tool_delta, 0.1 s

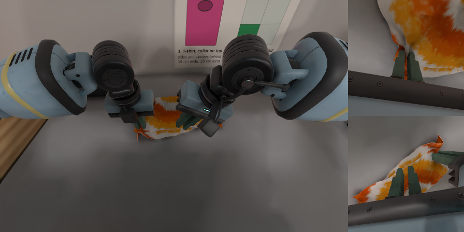R 24 301 273, -42 88 21, -90 -43 0, 10. L -99 344 310, 7 98 19, 100 -7 0, 7. Base. Head 0 45. Camera 360, 0 71 71, 100 0 0

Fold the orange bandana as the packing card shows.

R504507507498500500501 L498494488484502496495 B500500500
